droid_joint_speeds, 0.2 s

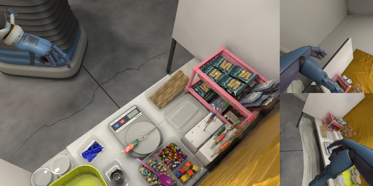R joints -48 56 45 143 46 -56 31, 381 -505 239, 0 0 -100, 100 0 0, 85, tips 15 -27 139, 15 111 142, 6 35 88, -10 32 79. L joints 2 21 -31 121 72 22 17, 562 21 246, 57 -81 17, -75 -59 -29, 116, tips 15 27 139, 23 -111 142, 6 -111 142, -11 -111 137. Torso joints 149. Camera 746 -970 866, -3 51 -86, 100 9 1

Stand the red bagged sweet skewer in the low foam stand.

[0.00, 0.00, 0.00, 0.00, 0.00, 0.00, 0.00, 0.27, 0.000, 0.000, 0.000, 0.000, 0.000, 0.000, -0.003, -0.003, -0.010, 0.000, 0.000, 0.000, 0.00, 0.00, 0.00, 0.00, 0.00, 0.00, 0.00, 0.00, 0.000, 0.000, 0.000, 0.000, 0.000, 0.000, 0.000, 0.000, 0.000, 0.000, 0.000, 0.000, 0.000]
